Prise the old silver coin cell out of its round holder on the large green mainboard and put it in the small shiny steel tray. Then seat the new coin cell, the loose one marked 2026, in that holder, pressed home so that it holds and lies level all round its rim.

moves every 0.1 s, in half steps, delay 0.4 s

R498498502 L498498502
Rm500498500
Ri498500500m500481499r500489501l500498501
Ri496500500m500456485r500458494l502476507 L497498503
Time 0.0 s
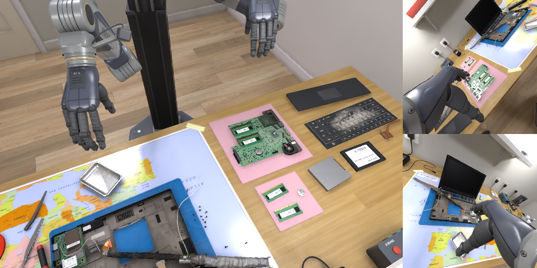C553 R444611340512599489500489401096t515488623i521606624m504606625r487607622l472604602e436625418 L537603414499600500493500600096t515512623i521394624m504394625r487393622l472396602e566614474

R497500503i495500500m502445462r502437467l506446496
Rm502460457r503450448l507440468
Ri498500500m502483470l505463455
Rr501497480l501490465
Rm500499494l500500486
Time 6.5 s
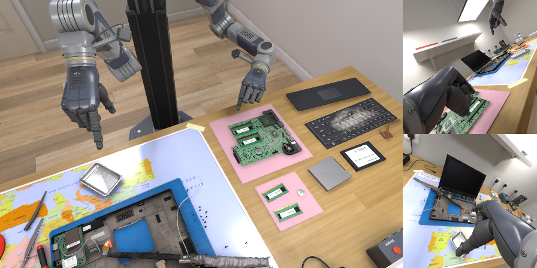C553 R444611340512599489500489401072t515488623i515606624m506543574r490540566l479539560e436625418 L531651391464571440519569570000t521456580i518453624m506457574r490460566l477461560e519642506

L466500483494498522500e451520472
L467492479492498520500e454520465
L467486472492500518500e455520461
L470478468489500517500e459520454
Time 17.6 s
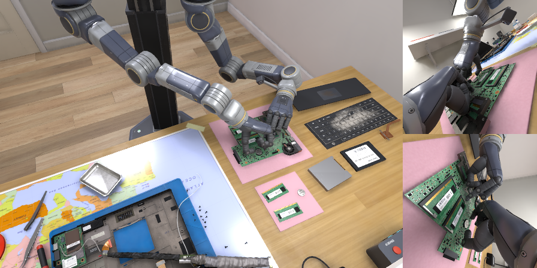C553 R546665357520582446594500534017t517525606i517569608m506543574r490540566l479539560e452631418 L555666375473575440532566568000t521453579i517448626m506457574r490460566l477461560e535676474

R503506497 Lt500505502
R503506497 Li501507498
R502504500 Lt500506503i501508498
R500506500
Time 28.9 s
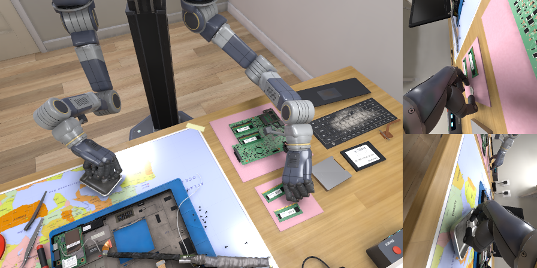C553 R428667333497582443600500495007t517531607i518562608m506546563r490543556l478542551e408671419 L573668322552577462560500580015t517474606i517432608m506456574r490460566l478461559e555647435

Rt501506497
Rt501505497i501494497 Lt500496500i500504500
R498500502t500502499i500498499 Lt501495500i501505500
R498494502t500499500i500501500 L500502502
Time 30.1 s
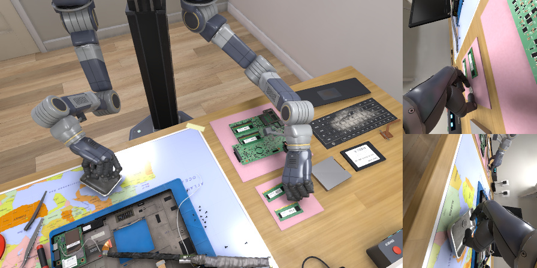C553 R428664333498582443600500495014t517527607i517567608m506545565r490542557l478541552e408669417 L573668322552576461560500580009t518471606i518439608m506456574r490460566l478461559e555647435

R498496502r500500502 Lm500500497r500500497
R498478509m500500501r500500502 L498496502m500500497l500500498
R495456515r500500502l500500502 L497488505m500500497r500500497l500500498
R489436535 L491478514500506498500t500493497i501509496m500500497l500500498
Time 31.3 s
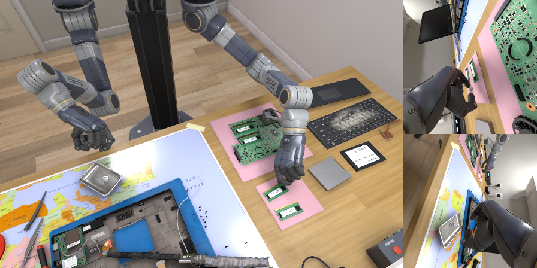C553 R424643347497582442600500495014t517526606i517568608m506543574r490540566l478539559e410664411 L565662334544576452574499568007t518469607i518438608m506456564r490459557l478460552e557652446

L462508553500528502500t500491496i502510495r500499499e492518530
L474514538502524502500
L483518524502518500500
L490510512500510500500t500493496i501509496
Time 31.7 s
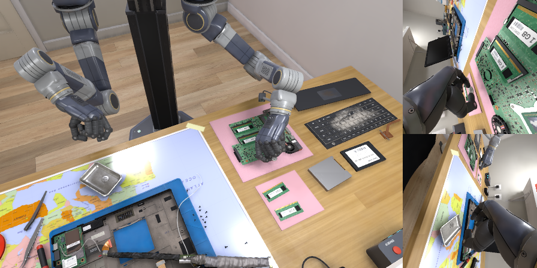C553 R423641350497582443600500495014t517526606i517568608m506543574r490540566l478539559e410663410 L553661351533576444587499550008t518469607i518438608m506455563r490458556l478458551e556658457

L495502505t500496497i501506497
Lt500497498i501505498
hold
Lr500500501
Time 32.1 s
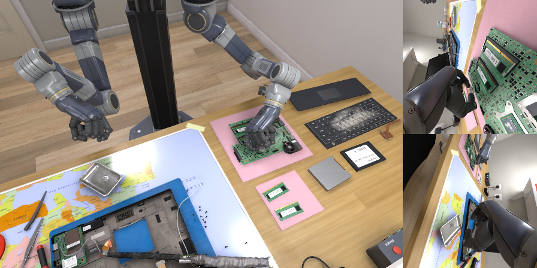C553 R423641350497582443600500495014t517526606i517568608m506543574r490540566l478539559e410663410 L548664357523576440594499535008t518469607i518438608m506455563r490457556l478458551e555660461

L496504501i501505497l500500501
L497510503
L497508503
L498504502
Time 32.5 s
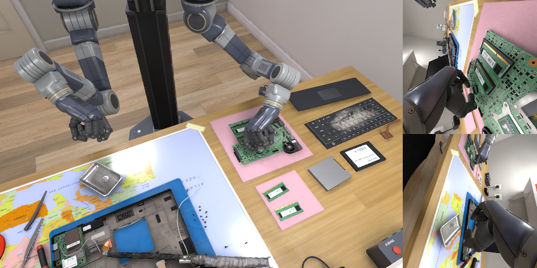C553 R423641350497582443600500495014t517526606i517568608m506543574r490540566l478539559e410663410 L547664358523576439594500535008t518469607i518438608m506455563r490457556l478458551e555660461

L498506502
L498508502
hold
Lt500496498l501500500
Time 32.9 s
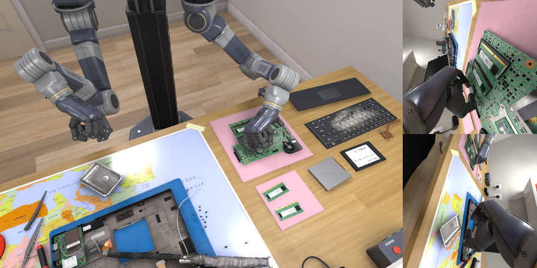C553 R423641350497582443600500495014t517526606i517568608m506543574r490540566l478539559e410663410 L547666358523576439594500535008t518469607i518438608m506455563r490457557l478458552e554661461

L498502500t500495497i501507497r500500499
Lt500494497
Lt500495498i501506498
Lt500498499i500502499
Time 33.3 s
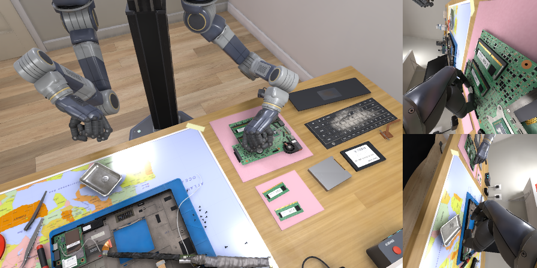C553 R423641350497582443600500495014t517526606i517568608m506543574r490540566l478539559e410663410 L547667358523576439594500535008t517469607i518438608m506455563r490457557l478458552e553662462

Lt500501500i500499500r500500501
Lt500503501i500498500
Lt500504501i499497500
hold
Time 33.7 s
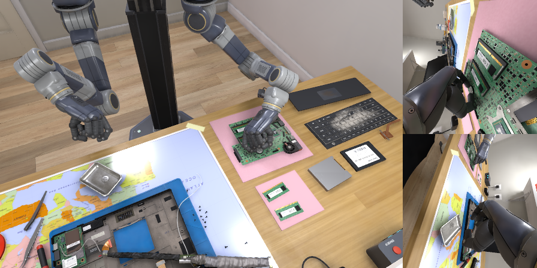C553 R423641350497582443600500495014t517526606i517568608m506543574r490540566l478539559e410663410 L547667358523576439594500535008t517469607i518438608m506455563r490457556l478458551e553662462

Lt501502500i500498500
Li500498500
L498498502t501501500
L500490502
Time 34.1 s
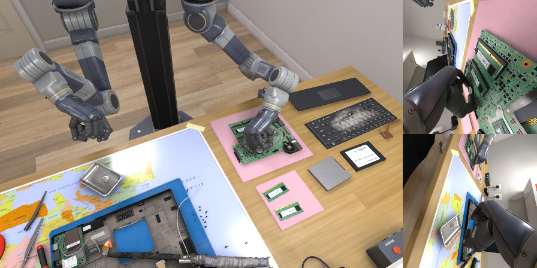C553 R423641350497582443600500495014t517526606i517568608m506543574r490540566l478539559e410663410 L547667358523576439594500535011t517471607i518436608m506455563r490457557l478458552e553662462

L500484502
L500486500m500501504r500500502l500501502
Lt500499500m500502507l500502504
Lm500502507r500503504l500501503
Lm500500506r500501503l501502503
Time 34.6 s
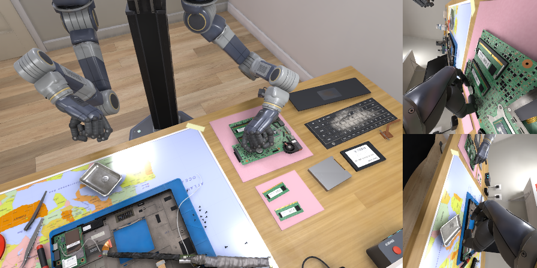C553 R423641350497582443600500495014t517526606i517568608m506543574r490540566l478539559e410663410 L547666358523576440594500535014t517473607i518434608m506455563r490457557l478458552e554661461

Lt500496499i500504500m500499505r500502506l501501505
Lt500495499i500505500
Lt500496500
Li501505500r500500501
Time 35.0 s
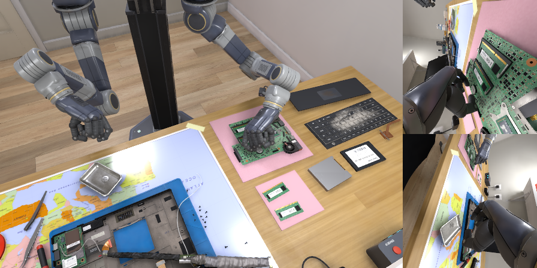C553 R423641350497582443600500496014t517526606i517568608m506543574r490540566l478539559e410663410 L547665358523576439594500535012t518472607i518434608m506457571r490459561l478460555e554661461

Lt500499500i501505500
Lt500498500
Lt500497500
Lt500497500
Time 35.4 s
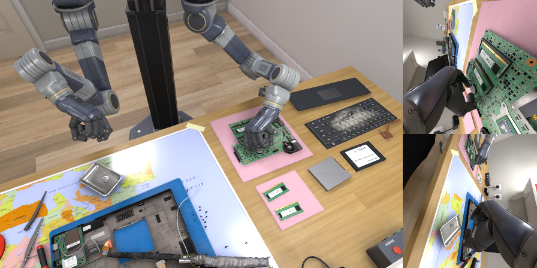C553 R423641350497582443600500495014t517526606i517568608m506543574r490540566l478539559e410663410 L547665358523576439594500535005t518468606i518439608m506456574r490460566l479461560e554661461

Lt500501500i500501500
Lt500498498i500504498m500500499r500500499l500500499
Lt500500499i500501500m500501500r500499500l500500499
Lt500496498i500503498m500500499r500500499
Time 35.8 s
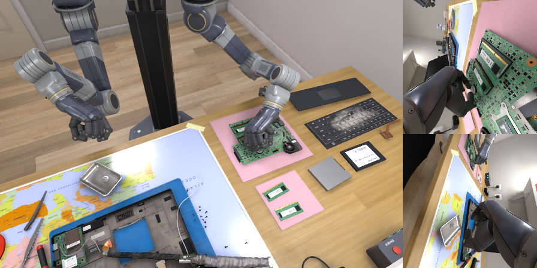C553 R423641350497582443600500495014t517526606i517568608m506543574r490540566l478539559e410663410 L547665358523576439594500535000t518465607i519443608m506456574r490460566l479461560e554661461

Lt500499501i500498501m500500501r500500501l500500501
Lt500499500i500501500m500499500r499500500l501500500
Lt500500501i500498501m500500501r500500501l500500501
L498504502t500500501
L498512502
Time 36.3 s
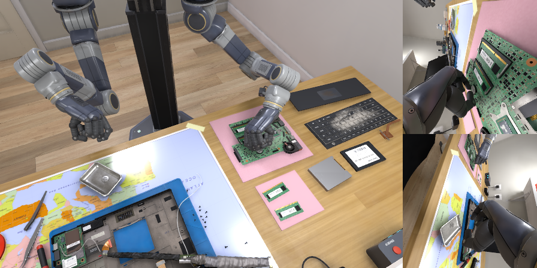C553 R423641350497582443600500495014t517526606i517568608m506543574r490540566l478539559e410663410 L547665358523576439594500535000t518463605i519444607m506457574r490460566l479461559e554661461

L498516502
L498520502
L499526504i499500501
L499532504i499499501
Lt501498499i500502500m500500499r500500499l501500499
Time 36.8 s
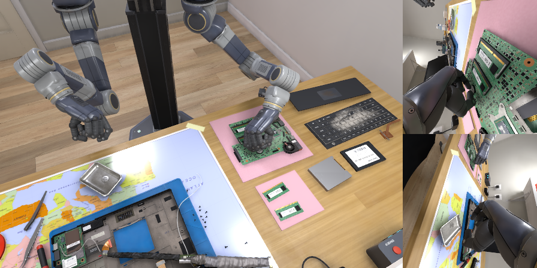C553 R423641350497582443600500495014t517526606i517568608m506543574r490540566l478539559e410663410 L548666358523576439594500535000t517462606i519443607m506457574r490460566l478461560e553662461

L498530502t502495498i501505499m500500497r500500497l501500497
L500518500t502492497i501507498
L502506498m500500497r500500497l501500497
L502504500m500500497r500500497l501500497
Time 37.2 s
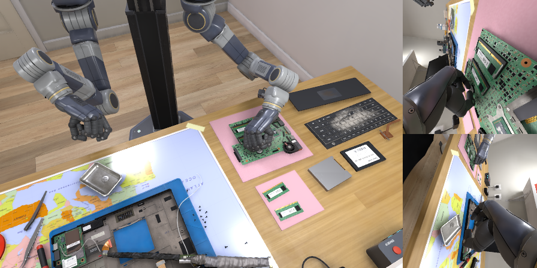C553 R423641350498582443600500495014t517526606i517568608m506543574r490540566l478539559e410663410 L547667358523575438594500535000t516462605i519443605m506457574r490460566l478461560e553663462

L502504502t501498499i500503500m500500497r500500497
Lt501499500i500502501m500500497r500500497l500500498
L502504502t500505503i499497504m500500502r500500502l500500502
L502502502t500509503i499492504r500501504
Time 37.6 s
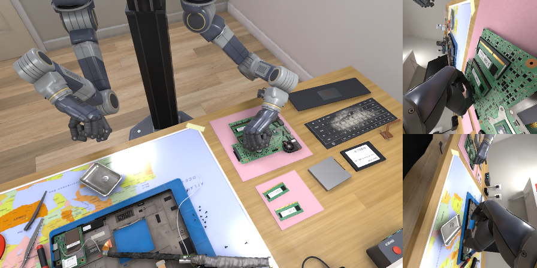C553 R423641350498582443600500495014t517526606i517568608m506543574r490540566l478539559e410663410 L547667358522576440594500535000t517458603i519446604m506456571r490460563l479461556e553662461

L502494502t499516502i497481503
L502480502t499521502i497475502m500500502l500500502
L500454510t499513500i497480500m500500503r499499501e522474497
L500432520i500496500l500500502
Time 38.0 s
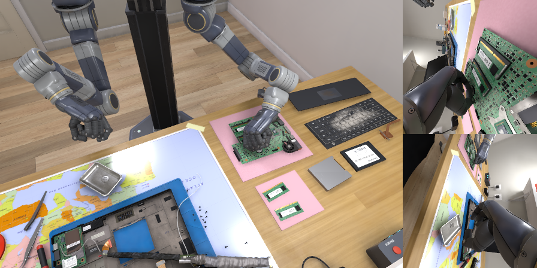C553 R423641350498582443600500496014t517526606i517568608m506543574r490540566l478539559e410663410 L547667358523576439594500535000t517460605i519446605m507457569r491460562l479461556e553662461

L502434528i500505500r500499501
L502448528r500499501
L501464522
L501474516
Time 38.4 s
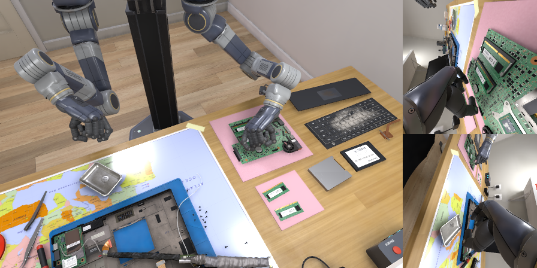C553 R423641349497582443600500495014t517526606i517568608m506543574r490540566l478539559e410663410 L548660359523576440594500535026t516479606i516421608m507457573r490461565l479461558e557657461

L500486510
hold
hold
hold
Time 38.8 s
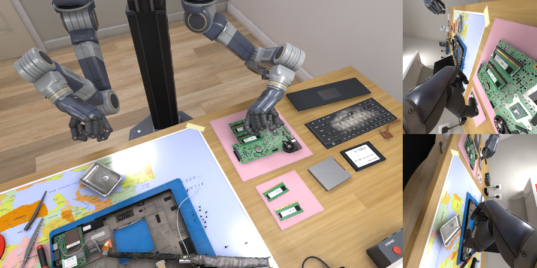C553 R423641350497582443600500495014t517526606i517568608m506543574r490540566l478539559e410663410 L549650364523576439594500535023t516479606i516427608m506456574r490460566l479461559e560654462

hold
hold
hold
hold
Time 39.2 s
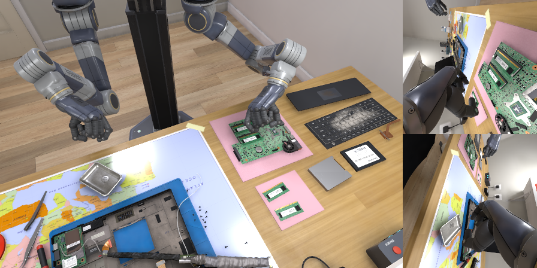C553 R423641350497582443600500495014t517526606i517568608m506543574r490540566l478539559e410663410 L549649365523576439594500535023t516479606i516427608m506456574r490460566l479461559e560654462

hold
hold
hold
hold
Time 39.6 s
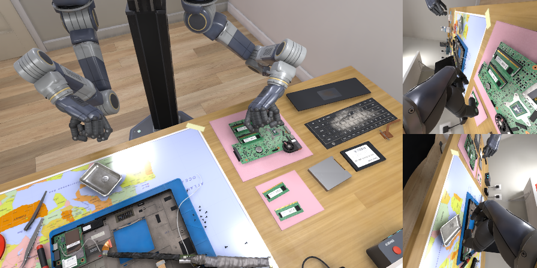C553 R423641350497582443600500495014t517526606i517568608m506543574r490540566l478539559e410663410 L549649365523576439594500535023t516479606i516427608m506456574r490460566l479461559e560654462

hold
hold
hold
hold
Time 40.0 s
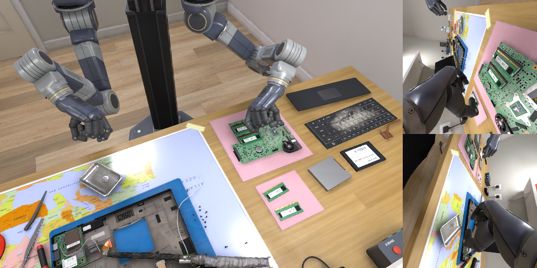C553 R423641350497582443600500495014t517526606i517568608m506543574r490540566l478539559e410663410 L549649365523576439594500535023t516479606i516427608m506456574r490460566l479461559e560654462

done
